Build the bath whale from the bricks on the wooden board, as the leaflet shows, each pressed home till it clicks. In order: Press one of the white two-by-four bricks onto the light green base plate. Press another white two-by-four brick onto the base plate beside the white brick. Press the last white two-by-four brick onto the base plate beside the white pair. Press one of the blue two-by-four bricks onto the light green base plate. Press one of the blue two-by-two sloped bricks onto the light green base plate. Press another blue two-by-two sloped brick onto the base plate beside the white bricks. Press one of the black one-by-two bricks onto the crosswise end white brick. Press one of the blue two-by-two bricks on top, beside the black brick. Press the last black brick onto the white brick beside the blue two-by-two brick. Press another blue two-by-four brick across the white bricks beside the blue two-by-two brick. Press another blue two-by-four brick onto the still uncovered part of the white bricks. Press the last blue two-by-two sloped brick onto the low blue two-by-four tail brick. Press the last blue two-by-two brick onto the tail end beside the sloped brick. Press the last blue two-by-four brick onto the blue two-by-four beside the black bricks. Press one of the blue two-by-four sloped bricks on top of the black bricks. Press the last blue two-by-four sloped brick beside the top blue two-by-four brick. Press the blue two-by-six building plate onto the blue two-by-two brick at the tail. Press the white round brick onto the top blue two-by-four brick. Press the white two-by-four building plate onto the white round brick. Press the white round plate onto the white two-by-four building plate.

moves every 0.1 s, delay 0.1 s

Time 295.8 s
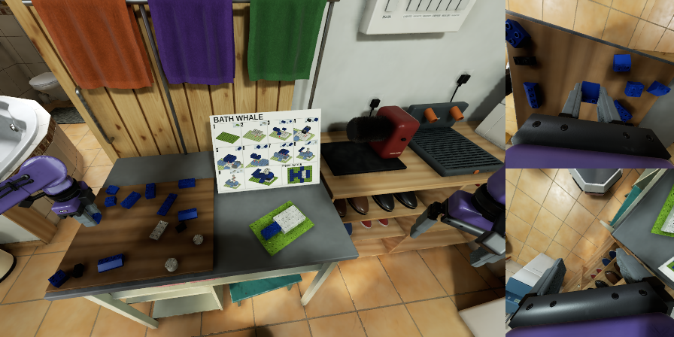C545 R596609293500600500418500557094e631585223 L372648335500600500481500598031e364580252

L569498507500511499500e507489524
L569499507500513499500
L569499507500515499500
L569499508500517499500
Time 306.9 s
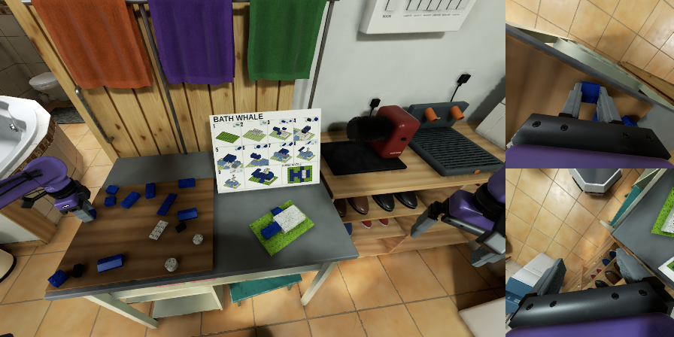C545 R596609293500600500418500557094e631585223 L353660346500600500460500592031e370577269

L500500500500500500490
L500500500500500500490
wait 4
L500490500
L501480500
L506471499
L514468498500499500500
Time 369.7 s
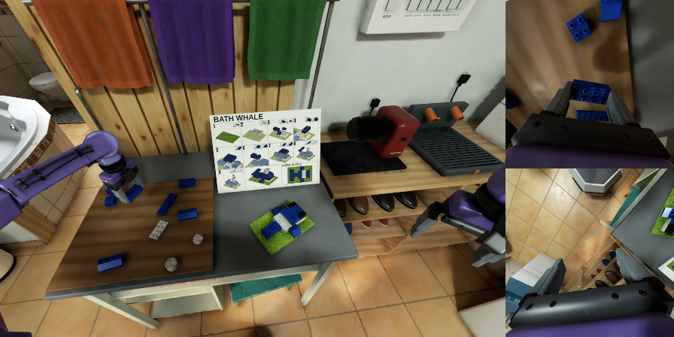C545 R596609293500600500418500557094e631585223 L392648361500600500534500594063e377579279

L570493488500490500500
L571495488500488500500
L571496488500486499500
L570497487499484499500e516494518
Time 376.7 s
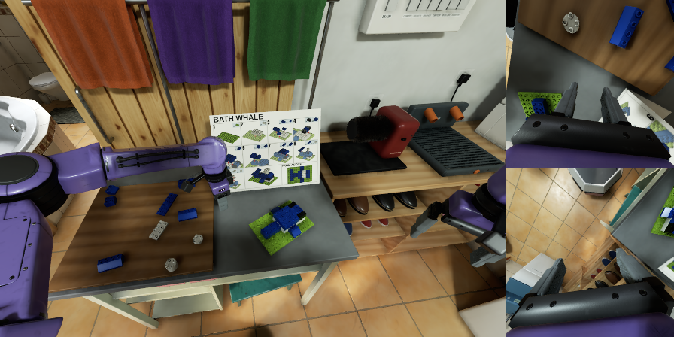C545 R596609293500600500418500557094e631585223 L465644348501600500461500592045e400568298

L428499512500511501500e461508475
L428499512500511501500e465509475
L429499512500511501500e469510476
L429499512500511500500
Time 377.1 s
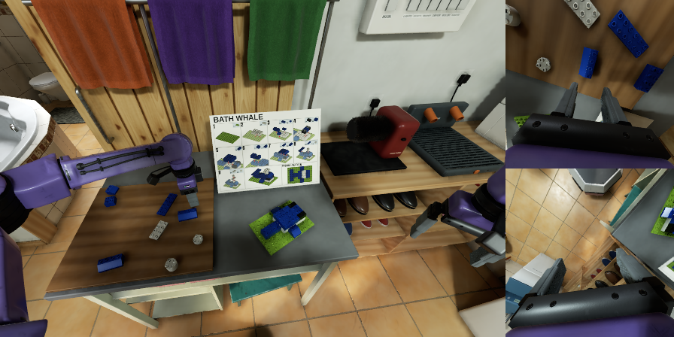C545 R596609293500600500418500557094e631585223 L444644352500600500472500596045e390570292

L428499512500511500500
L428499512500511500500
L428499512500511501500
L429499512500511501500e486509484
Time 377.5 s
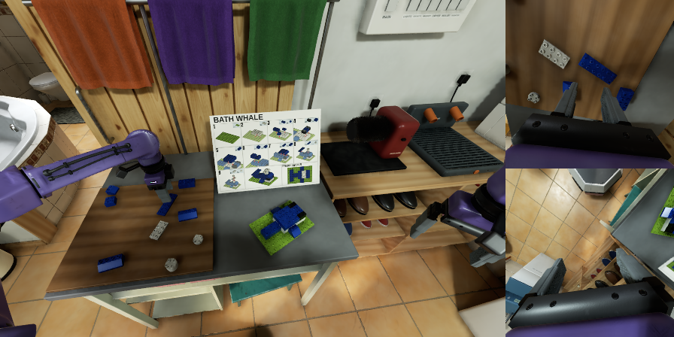C545 R596609293500600500418500557094e631585223 L421644357501600500484500599045e382573285

L428499512500511501500
L429499512500510500500
L428499512500508500500
L428499512500507500500
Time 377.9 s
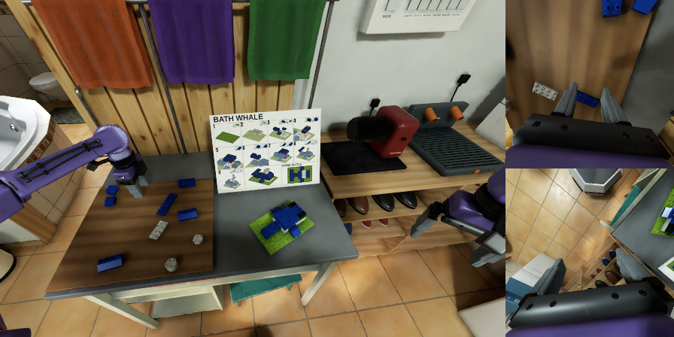C545 R596609293500600500418500557094e631585223 L398643361500600500496500600045e378576280

L428500512500506501500
L429501512501506501500
L433505512
L439510511501503501500
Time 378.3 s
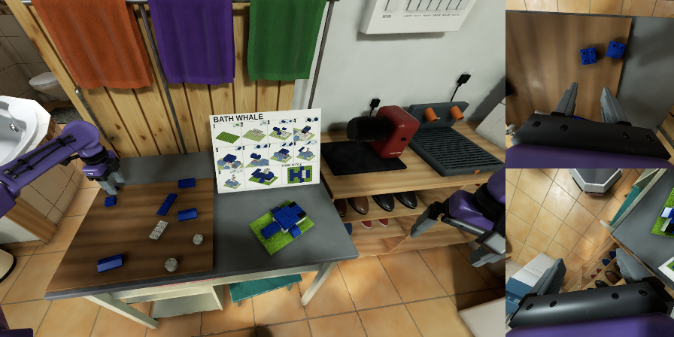C545 R596609293500600500418500557094e631585223 L371643365501600500504500600045e379577282

L453518508
L470524506
L486525504500501501500
L495519502
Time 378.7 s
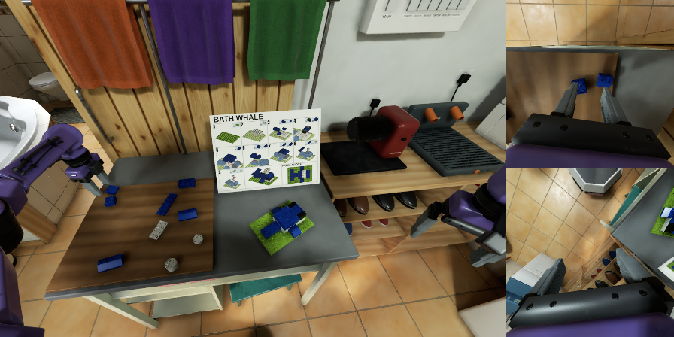C545 R596609293500600500418500557094e631585223 L359649367500600500505500600045e384581288

L499511501
hold
hold
hold
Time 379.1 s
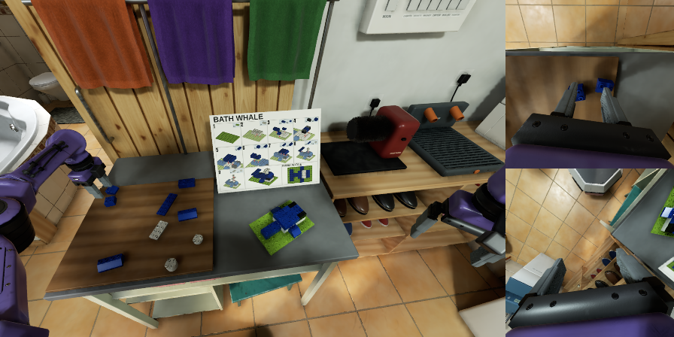C545 R596609293500600500418500557094e631585223 L359653368500600500506500600045e386583290

hold
hold
B504500500
B514500500
B523500500
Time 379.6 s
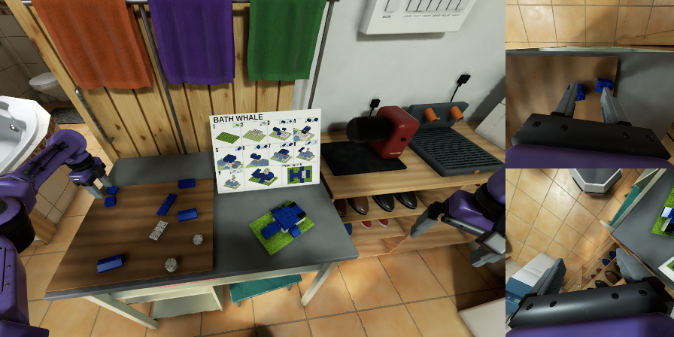C545 R596608294500600500418500557094e631585225 L359652368500600500506500600045e386584291

B524500500
hold
hold
hold
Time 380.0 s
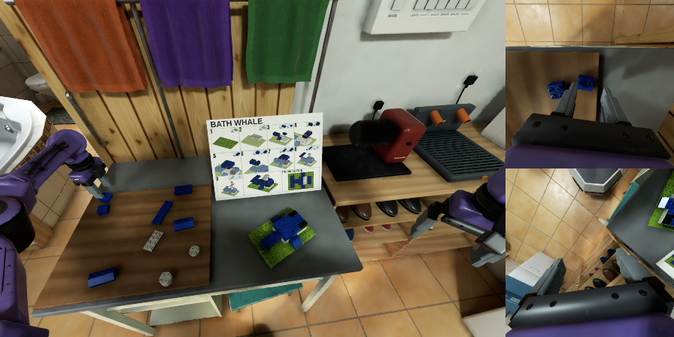C546 R596609292500600499418501557094e630584221 L359654366500600499506501600045e386583287

hold
hold
hold
hold
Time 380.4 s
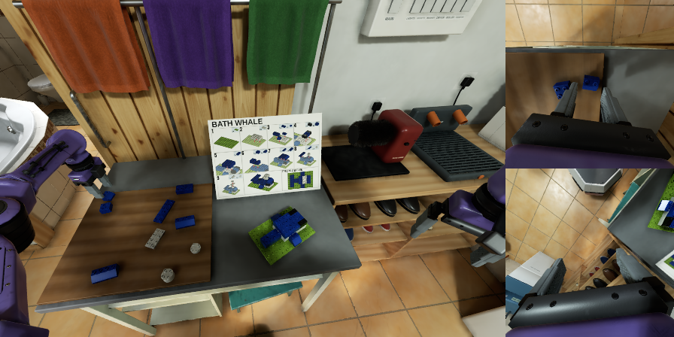C545 R596609293500600500418500557094e631585224 L359653368500600500506500600045e386583290

hold
hold
hold
hold
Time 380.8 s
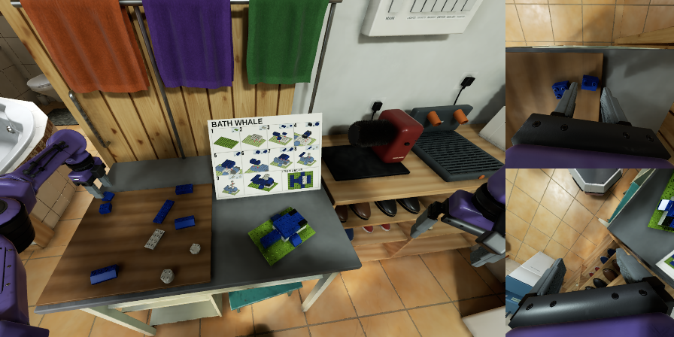C545 R596609293500600500418500557094e631585224 L359653368500600500506500600045e386584290

L500502501
L500505499
L500509497
L500515498
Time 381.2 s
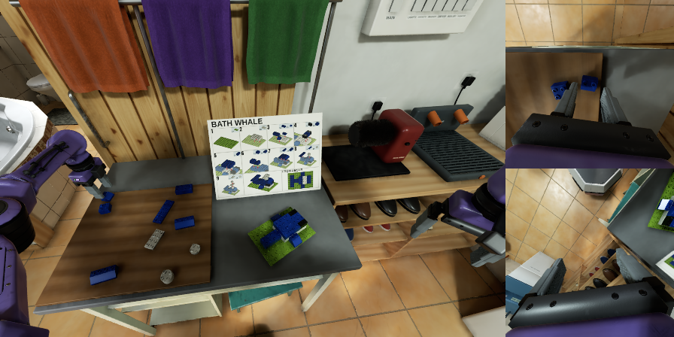C545 R596609293500600500418500557094e631585223 L359654367500600500506500600045e386584290

L500518499
L500517500
L500514500500501500500
hold
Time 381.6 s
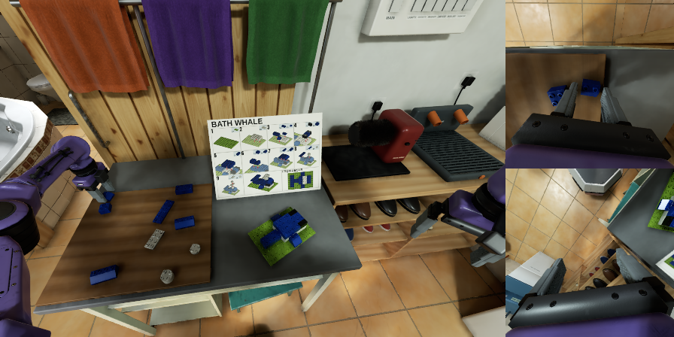C545 R596609293500600500418500557094e631585223 L359660367500600499506501600045e387586290

hold
hold
L500500500500500500460
L500500500500500500460
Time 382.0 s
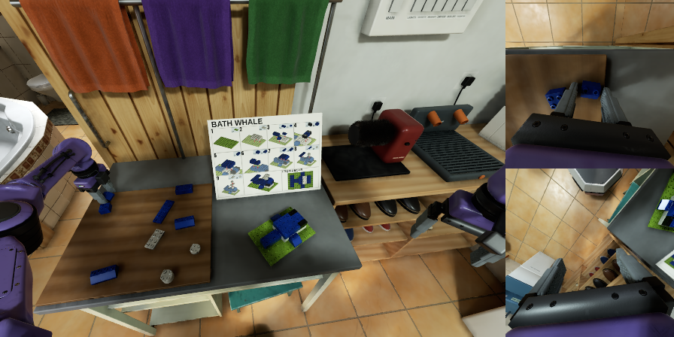C545 R596609293500600500418500557094e631585223 L359660367500600500507500600045e387587291

L500500500500500500460
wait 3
L500491500
L501481500
L505471498500502500500
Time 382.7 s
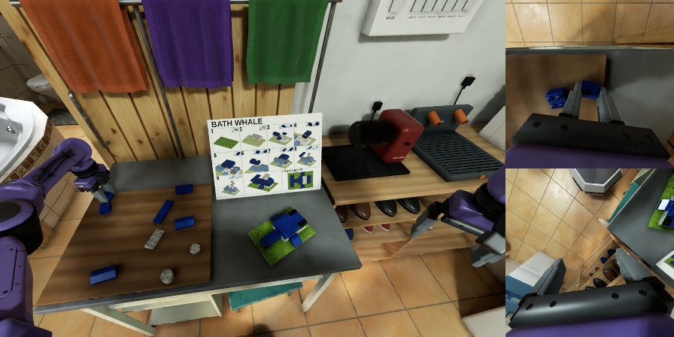C545 R596609293500600500418500557094e631585223 L359660367500600500507500600031e387587290

L512468496500505500500
L525471493500511500500
L538477490500516499500
L548485488500521499500e481489478
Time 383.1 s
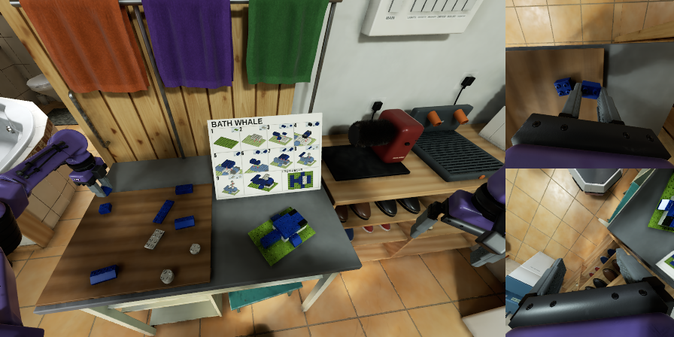C545 R596609293500600500418500557094e631585223 L362651366499600500511500599031e383581286

L553490486500524499500e484494481
L555494486500525499500e488496484
L556496485499526500500e492498489
L556497486499526500500
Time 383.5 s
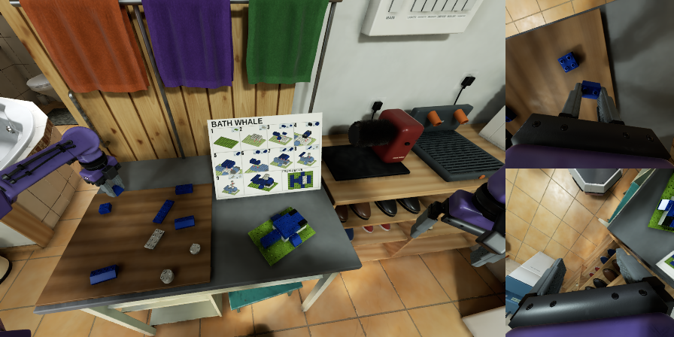C545 R596609293500600500418500557094e631585223 L378646362500600500536500593031e377577279

L556497486499526500500
L556497486500526499500
L555497485500525499500
L555497485500525499500
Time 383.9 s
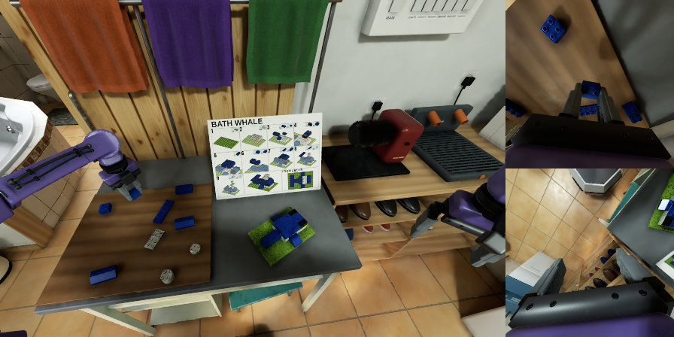C545 R596609293500600500418500557094e631585223 L396645357499600500561501579031e375576277

L555497486499525499500
L555498486499526499500e507500510
L555498486500526500500
L555498486500525500500
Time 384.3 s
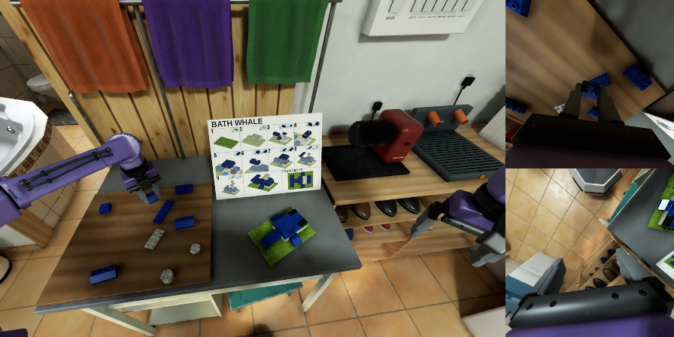C545 R596609293500600500418500557094e631585223 L414644353500600500581500559031e377575279

L555497486500525500500
L555497486500525499500
L555497486500526499500e515498517
L555497485500526499500e518498519
